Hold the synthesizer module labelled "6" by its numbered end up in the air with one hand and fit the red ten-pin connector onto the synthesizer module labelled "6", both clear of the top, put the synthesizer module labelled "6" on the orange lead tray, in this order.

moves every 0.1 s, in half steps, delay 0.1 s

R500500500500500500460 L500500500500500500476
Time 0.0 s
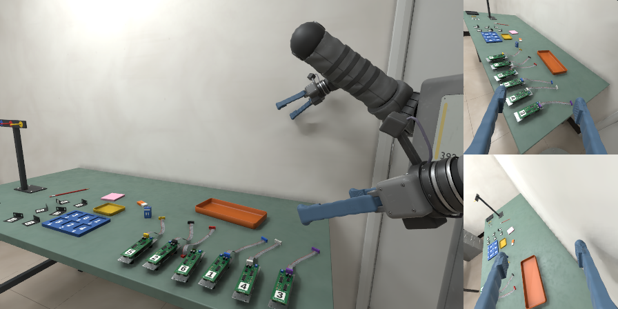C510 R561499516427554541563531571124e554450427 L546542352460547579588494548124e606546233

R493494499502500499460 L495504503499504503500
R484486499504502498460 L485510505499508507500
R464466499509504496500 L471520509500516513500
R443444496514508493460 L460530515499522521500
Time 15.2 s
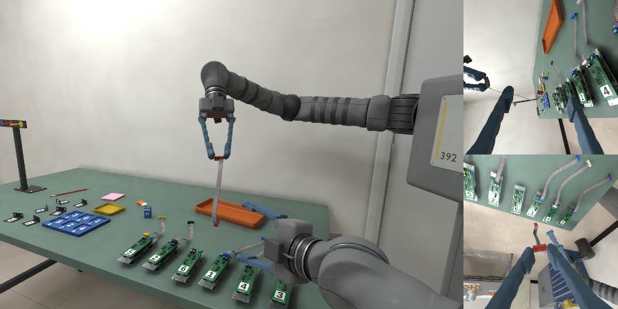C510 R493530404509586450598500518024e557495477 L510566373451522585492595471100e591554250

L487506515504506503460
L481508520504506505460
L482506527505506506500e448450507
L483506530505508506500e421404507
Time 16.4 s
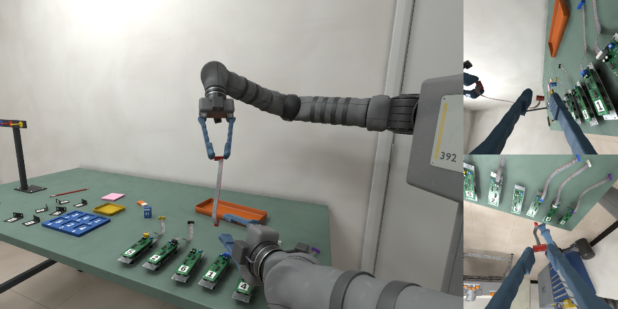C510 R493530404509586451598500518024e557495477 L499570384459511591480596479032e565526260

L479502526
L483502524
L486500518
L492502511
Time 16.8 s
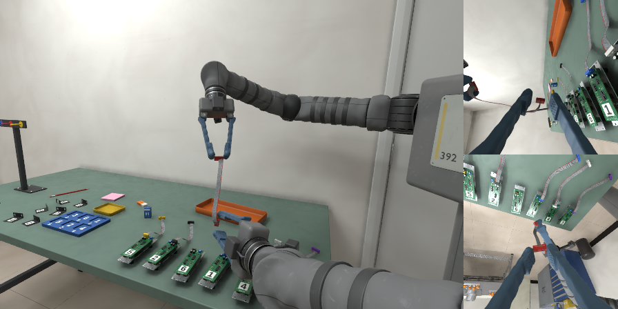C510 R493530404509586451598500518024e557495477 L495570389459511591480596479032e562526266

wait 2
L500500500
hold
L501500502501502497500
L501502506502504495500
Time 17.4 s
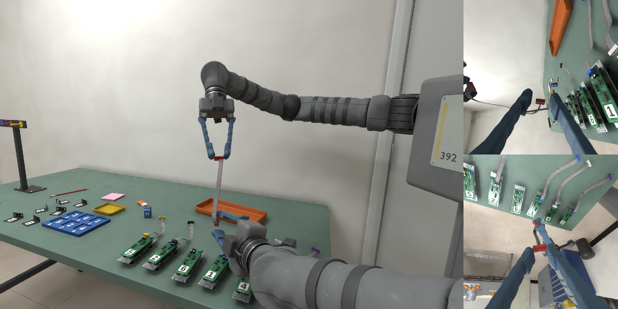C510 R493530404509586450598500518024e557495477 L495570390459511591480596479032e562526267

L502502508504504494500
L502502508
hold
hold
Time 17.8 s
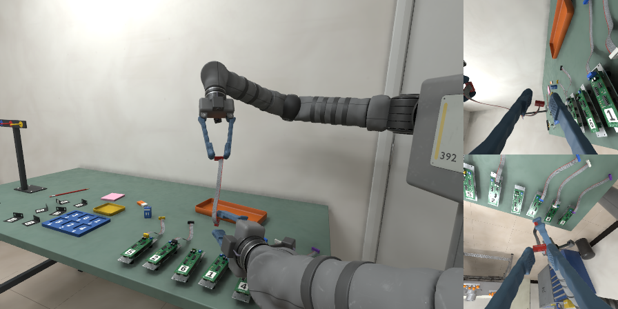C510 R493530404509586451598500518024e557495477 L495571391461511591483597481032e561524269

hold
L500500500500500500468
hold
hold
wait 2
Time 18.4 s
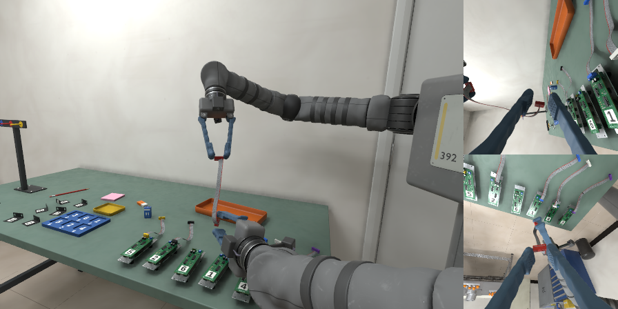C510 R493530404509586450598500518024e557495477 L495571391461511591483597481019e561524269

hold
R500500500501498502500 L500498500
R499506498502492504500 L502496499501500497500
R497512495504484505500 L504492498501500493500
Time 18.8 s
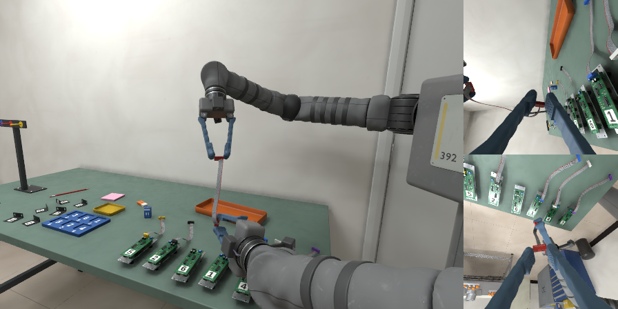C510 R493530404509587451598500519024e557495477 L495571391461511592483597481016e561524269

R496522491505474506500 L507484497502500486500
R495530489509466509500 L511478495503500479500
R493536490510460511500 L514472493504500476500
R492536488511458513500 L514470493505500473500
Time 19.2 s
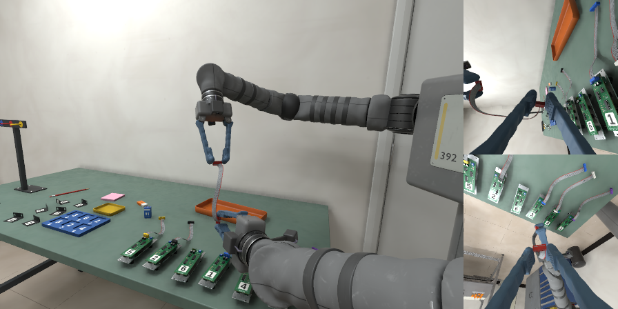C510 R493534402513589455594503534024e555494474 L496568390462513592492598483016e560522268

R492536488509458514500 L514468491505500473500
R494536487509458514500 L514468493504500471500
R492536488511460513500 L517468494504500471500
R491538486511458513500 L516468492506500471500
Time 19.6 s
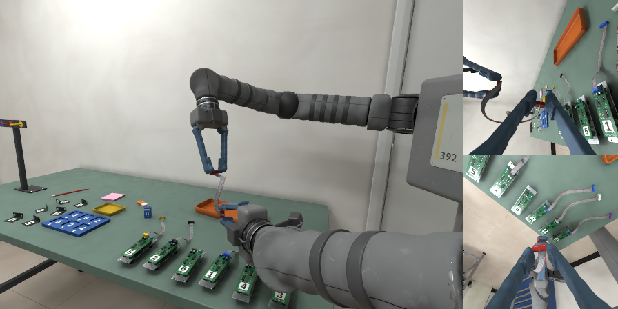C510 R491541400516592464582508557024e551493468 L499562389464516592508599486016e560515265

R492538488511458513500 L515468490507500472500
R490536489509458514500 L516468492505500473500
R492536488509458514500 L515466495504500471500
R490536489511458513500 L517468494504500471500
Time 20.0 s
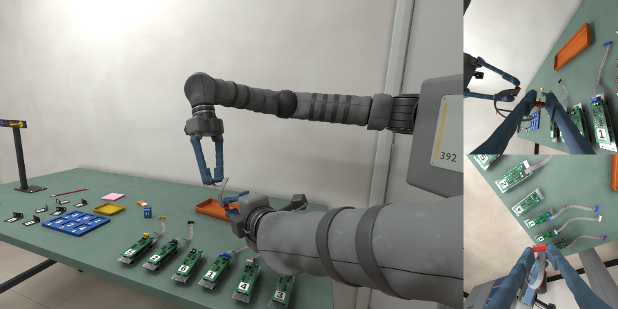C510 R490547398517595473564509576024e548492462 L501557387467519592524596489016e560507263

R492536488511458513500 L514468493504500471500
R492536488510458511500 L516468492505500473500
R491534486508458512500 L514468493505500473500
R490536489508460512500 L515470495505500473500
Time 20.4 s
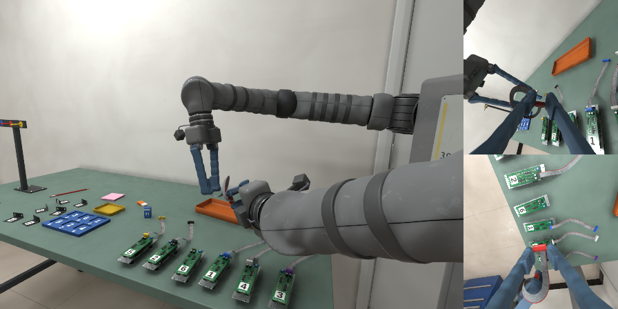C510 R489553396516597483542508590024e546492456 L504551386470522593540591492016e560498262

R490530489508466512500 L511478495503500479500
R494524492506474508500 L508484498502502486500
R496514495504484505500 L506492499501502493500
hold
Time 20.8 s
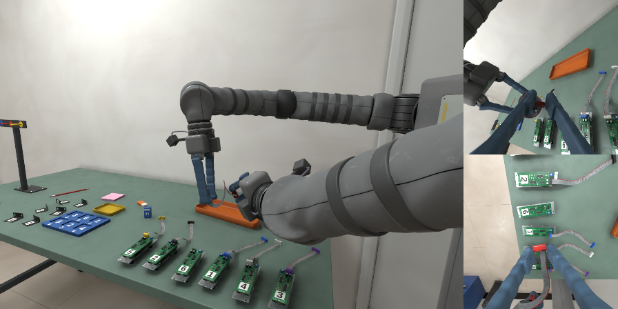C510 R487558394513599490524507597024e545493452 L506548385473523593551586493016e560490262

R500502500
L500500500
hold
R500500500500500500523
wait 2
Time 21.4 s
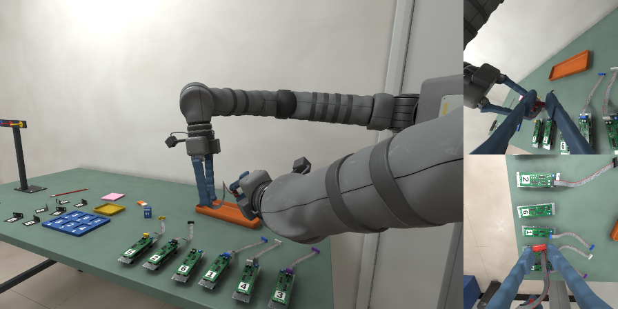C510 R487559394513599491522506597024e544493452 L506547385473523593551586493016e560489263

hold
R500500500500498500500
R499504498501492502500 L500498500501498497500
R496510495502482504500 L503498501
